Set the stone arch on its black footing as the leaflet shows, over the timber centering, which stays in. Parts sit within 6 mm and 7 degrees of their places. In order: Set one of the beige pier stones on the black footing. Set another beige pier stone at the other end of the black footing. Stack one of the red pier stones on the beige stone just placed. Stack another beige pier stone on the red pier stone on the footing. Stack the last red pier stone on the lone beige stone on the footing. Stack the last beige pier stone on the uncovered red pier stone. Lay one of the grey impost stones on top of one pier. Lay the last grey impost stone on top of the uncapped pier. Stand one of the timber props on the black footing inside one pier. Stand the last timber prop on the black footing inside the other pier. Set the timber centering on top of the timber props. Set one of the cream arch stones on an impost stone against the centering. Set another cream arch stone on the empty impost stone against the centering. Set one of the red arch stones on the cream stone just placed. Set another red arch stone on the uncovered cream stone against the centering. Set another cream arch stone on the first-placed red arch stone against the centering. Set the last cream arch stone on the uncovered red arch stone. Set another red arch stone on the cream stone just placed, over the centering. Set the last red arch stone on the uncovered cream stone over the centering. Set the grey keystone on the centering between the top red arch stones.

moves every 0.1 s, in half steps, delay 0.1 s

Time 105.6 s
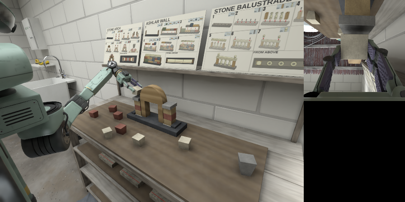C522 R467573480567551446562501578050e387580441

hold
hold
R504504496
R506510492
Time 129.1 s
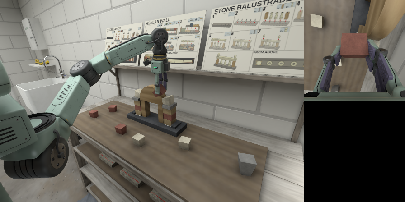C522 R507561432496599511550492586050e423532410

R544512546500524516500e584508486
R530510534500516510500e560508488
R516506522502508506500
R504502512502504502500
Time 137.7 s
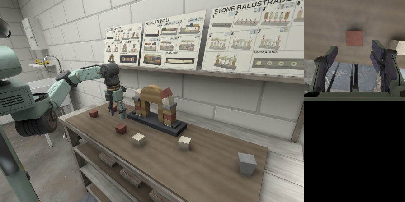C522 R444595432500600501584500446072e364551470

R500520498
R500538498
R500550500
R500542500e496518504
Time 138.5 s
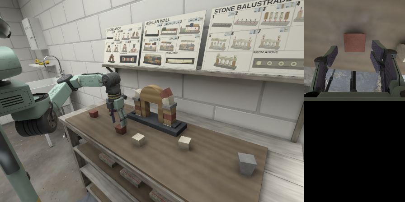C522 R444607432500600501584500446072e364556472

hold
hold
R500512502498500500500
R502526502498500500492
R502534500
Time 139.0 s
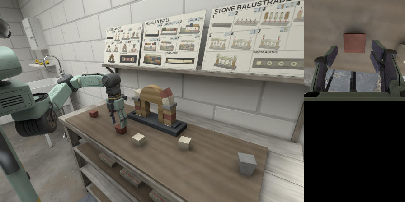C522 R444607432500600500584500446072e364557472

R500536500500500500488
R500530500
R500518500e500504500
R500508500e498498500
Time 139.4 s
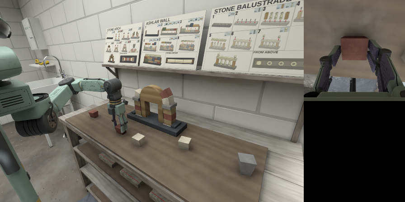C522 R444615432500600500584500446059e364561472

Re498498500
hold
R500500500500502500484
hold
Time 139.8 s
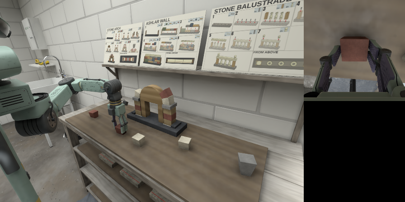C522 R444616432500600500584500446059e364561472

R500500500500500500500
hold
hold
hold
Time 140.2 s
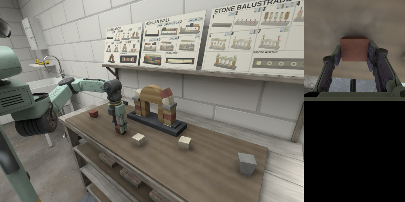C522 R444616432500600500584500445050e364561472

R500498500
R500490500500500500504
R500478500
R500464502496496500500
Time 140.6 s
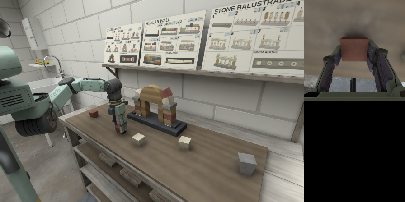C522 R444615432500600500584500445050e364561472

R502452504492490498500
R504448510484482498500e482492496
R504448516478476498500e476496496
R506446520476472496500e476502496
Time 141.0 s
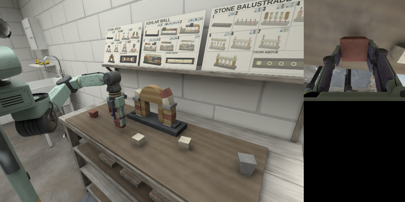C522 R445604434502600491589494454050e362559472

R506446522478472496500e480502496
R508448524478472496500e482500496
R510450524476472496500
R510450526476472496500
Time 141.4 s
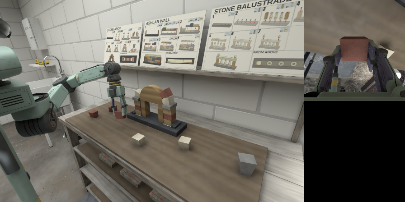C522 R447593439508596474596485476050e357559471

R510450526478474496500
R510450528476472496500e486498496
R512452530476472496500
R514454532478472496500
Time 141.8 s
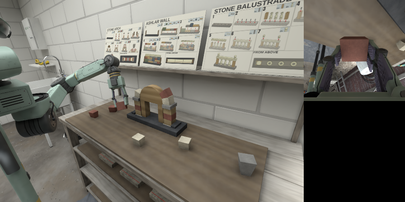C522 R449582445518590460598480500050e354560470

R516454532478472496500
R516456532476472496500e498502500
R518458534476474496500e494498498
R522460538476472496500
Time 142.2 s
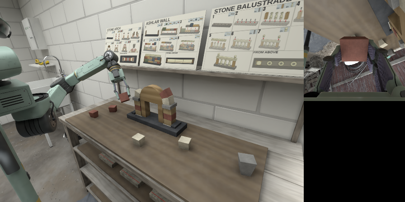C522 R452572452530581449595480525050e353560470

R524464538478472496500
R526470540478472494500
R530472544476472494500e504506502
R532480544476474496500e506504502
